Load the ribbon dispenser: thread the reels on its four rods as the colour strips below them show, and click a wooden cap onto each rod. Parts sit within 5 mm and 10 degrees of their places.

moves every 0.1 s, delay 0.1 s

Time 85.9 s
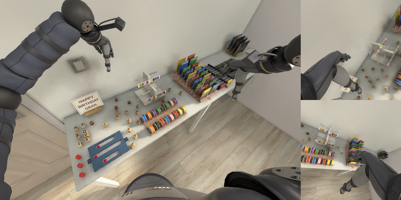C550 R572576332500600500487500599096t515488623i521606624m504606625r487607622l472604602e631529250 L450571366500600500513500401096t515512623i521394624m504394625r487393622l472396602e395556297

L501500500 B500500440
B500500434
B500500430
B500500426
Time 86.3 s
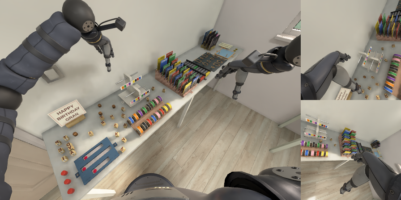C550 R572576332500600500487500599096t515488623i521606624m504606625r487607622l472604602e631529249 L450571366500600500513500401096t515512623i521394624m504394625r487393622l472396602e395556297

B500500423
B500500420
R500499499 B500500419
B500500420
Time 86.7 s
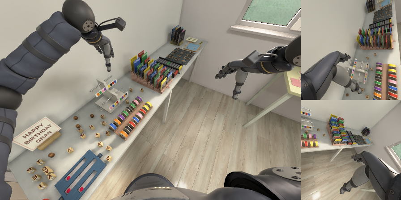C550 R572576332500600500487500599096t515488623i521606624m504606625r487607622l472604602e631529249 L450571366500600500513500401096t515512623i521394624m504394625r487393622l472396602e395556297

B500500421
R500500499 B500500422
B500500425
B500500429
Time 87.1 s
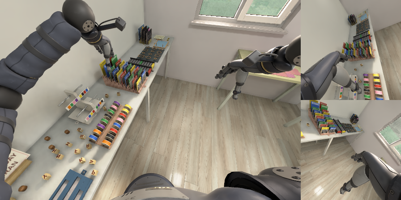C550 R572576332500600500487500599096t515488623i521606624m504606625r487607622l472604602e631529249 L450571366500600500513500401096t515512623i521394624m504394625r487393622l472396602e395556297

B500500434
B500500439
B500500445
R499499500 B500500452
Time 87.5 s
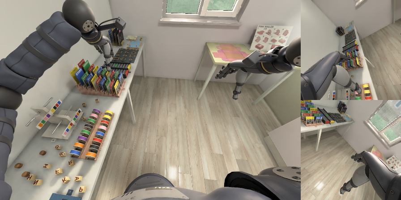C550 R572576332500600500487500599096t515488623i521606624m504606625r487607622l472604602e631529249 L450571366500600500513500401096t515512623i521394624m504394625r487393622l472396602e395556297

B500500460
R498500500 B500500468
L498500499 B500500476
B500500484
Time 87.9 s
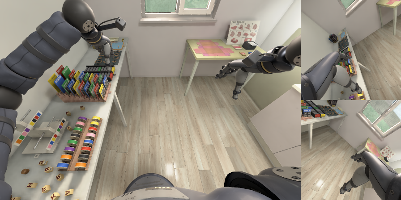C550 R572576332500600500487500599096t515488623i521606624m504606625r487607622l472604602e631529249 L450571366500600500513500401096t515512623i521394624m504394625r487393622l472396602e395556298

R499500501 L498500500 B500500493
B504500499
B514500501
B525500500
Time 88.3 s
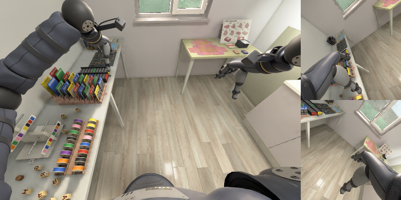C550 R572576333500600500487500599096t515488623i521606624m504606625r487607622l472604602e631529250 L450570366500600500513500401096t515512623i521394624m504394625r487393622l472396602e394556298

B536500500
B545500500
B553500500
B558500500
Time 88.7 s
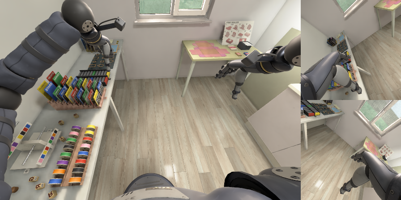C550 R572576333500600500487500599096t515488623i521606624m504606625r487607622l472604602e631529250 L450570366500600500513500401096t515512623i521394624m504394625r487393622l472396602e394556298

B562500500
B564500500
B565500500
B563500499
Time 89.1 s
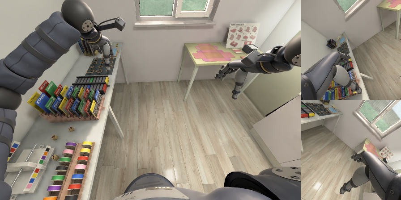C550 R572576333500600500487500599096t515488623i521606624m504606625r487607622l472604602e631529250 L450571366500600500513500401096t515512623i521394624m504394625r487393622l472396602e395556298

B558500499
L500499498 B552500500
B545500500
B536500500
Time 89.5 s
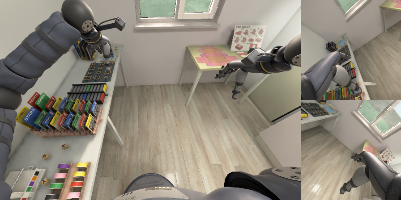C550 R572576332500600500487500599096t515488623i521606624m504606625r487607622l472604602e631529249 L450571366500600500513500401096t515512623i521394624m504394625r487393622l472396602e395556296

B526500500
B515500500
B505500501
B499500505
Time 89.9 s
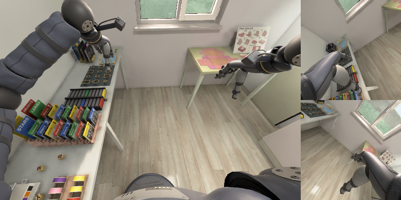C550 R572576332500600499487501599096t515488623i521606624m504606625r487607622l472604602e631529249 L450571366500600500513499401096t515512623i521394624m504394625r487393622l472396602e395556296

B499500513
B500500522
L498502502 B500500529
R497501503 L497502503 B500500536
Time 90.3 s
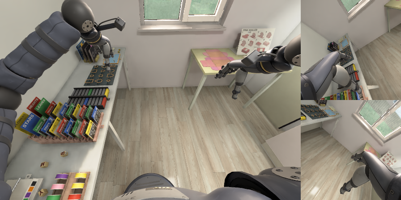C550 R571576333500600500487500599096t515488623i521606624m504606625r487607622l472604602e631529251 L450570366500600500513500401096t515512623i521394624m504394625r487393622l472396602e394556298

B500500542
B500500549
B500500554
L499500499 B500500560
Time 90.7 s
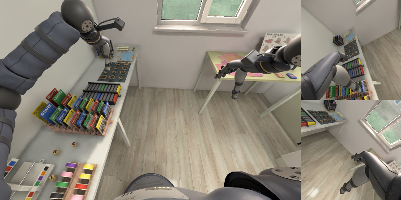C550 R571576333500600500487500599096t515488623i521606624m504606625r487607622l472604602e630529253 L450571366500600500513500401096t515512623i521394624m504394625r487393622l472396602e392556295

R499500501 B500500565
B500500569
B500500573
B500500576
